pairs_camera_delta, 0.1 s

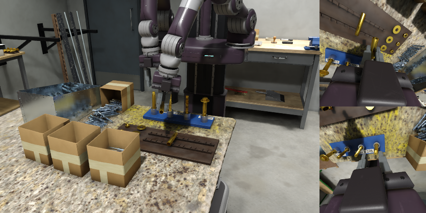R -24 -97 1115, 9 94 33, -93 -4 37, 35. L 9 2 953, -15 90 40, -99 -17 1, 15. Base. Camera 509, -2 -92 -39

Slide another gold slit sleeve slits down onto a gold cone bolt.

R: position x=+4 y=-14 z=-21 rotation rx=-6.4 ry=+2.4 rz=-9.1 | L: position x=+4 y=-45 z=+12 rotation rx=+6.0 ry=-18.3 rz=+1.7 grip=-15 | base forward=+0 left=+0 turn_left=+0.0
